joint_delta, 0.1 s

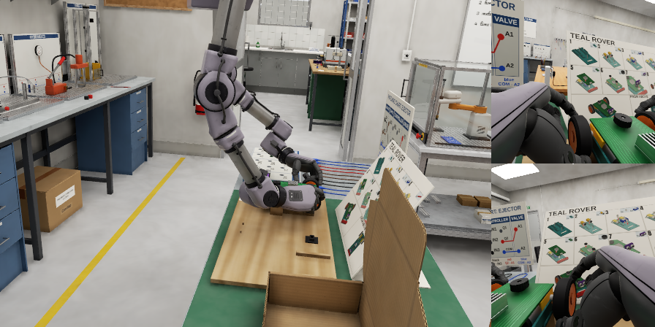R joints -18 3 51 164 -44 -123, 290 -121 77, 57 55 -61, 82 -40 40, 32, tips 14 15 124, 24 80 125, 5 45 63, -12 43 56, -28 41 51. L joints -5 -2 59 91 -46 -70, 334 27 78, 1 -75 -66, -94 22 -26, 34, tips 15 -14 125, 24 -82 126, 5 -44 74, -11 -40 66, -27 -38 59. Torso joints 789. Base. Camera -152 -1285 597, 18 93 -31, 98 -18 6

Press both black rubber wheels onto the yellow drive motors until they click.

R500500500500500500484t508545484i496451479m500500500r500500500l500500500 L500500500500500499483t504459487i496546483m500500497r500500498l500500498 B500500500
